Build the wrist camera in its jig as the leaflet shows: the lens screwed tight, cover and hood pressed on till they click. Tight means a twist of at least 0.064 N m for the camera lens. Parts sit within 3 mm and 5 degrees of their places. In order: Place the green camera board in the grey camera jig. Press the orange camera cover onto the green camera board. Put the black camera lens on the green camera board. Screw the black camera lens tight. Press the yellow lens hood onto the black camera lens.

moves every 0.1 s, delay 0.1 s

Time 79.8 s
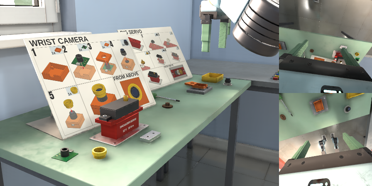C514 R595513548500600501560499580110e648492591 L555519459501600500440501420110e559498390

hold
R499501504
R499502509e506496505
R497503520e511491509
R495505532e517488513 Le499501500
R493507541e521484514
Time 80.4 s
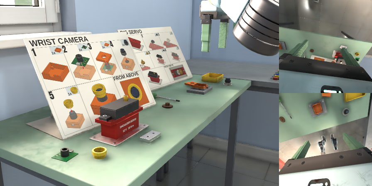C514 R594515557501600501560499580110e653489595 L555519459501600500440501420110e559498390

R492507545e521481512
R493507545e520483510
R494507543e515487507
R495505534e510495505
R496504522
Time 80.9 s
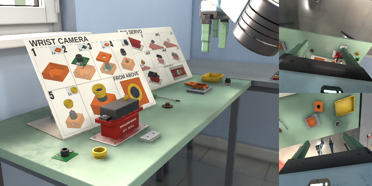C514 R591518578501600500560499580110e661482599 L555519459501600500440501420110e559498390

R498502511
hold
hold
R500500500
B504502496
B516508485
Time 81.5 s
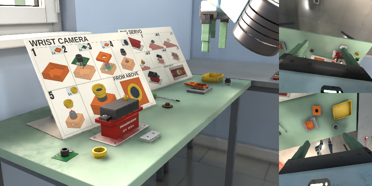C514 R590519582501600500560499580110e662482600 L555519459501600500440501420110e559498390

R498501500 B531514471
R495503501500500500500 B542519461
B547521456
B546521457
B539518464
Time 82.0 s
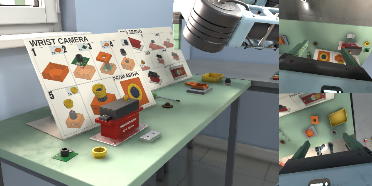C514 R584519598500600501570499572110e658482608 L533519481501600500430501428110e526498415

B526512475
hold
hold
R504497498
hold
